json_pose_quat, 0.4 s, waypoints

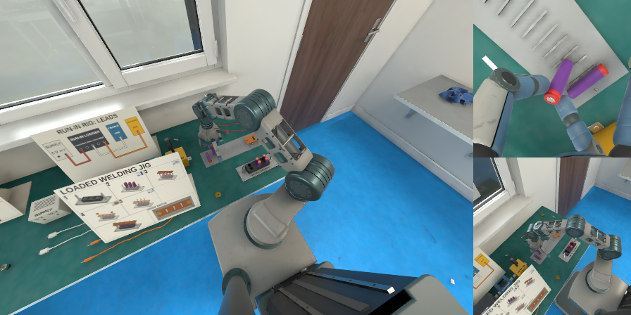R 554 56 63, 0 0 -100, -9 100 0, 15, tips 0 -17 157, 122 0 140, 0 17 157, -121 0 141. Base. Head -23 57. Camera 4 136 774, 50 -21 -84, -39 -92 0
{"arm": {"position": [0.554, 0.056, 0.063], "rotation": [0.001, -0.045, 0.999, -0.001], "gripper": 0.015, "thumb": [0.000, -0.017, 0.157], "index": [0.122, 0.000, 0.140], "middle": [0.000, 0.017, 0.157], "ring": [-0.121, 0.000, 0.141]}, "base": [0.000, 0.000, 0.000], "head": [-0.399, 1.000]}

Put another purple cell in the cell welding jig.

{"arm": {"position": [0.541, 0.048, 0.091], "rotation": [0.001, -0.038, 0.999, -0.001], "gripper": 0.000, "thumb": [0.000, -0.014, 0.156], "index": [0.114, 0.000, 0.146], "middle": [0.000, 0.012, 0.155], "ring": [-0.116, 0.000, 0.145]}, "head": [-0.398, 0.999]}
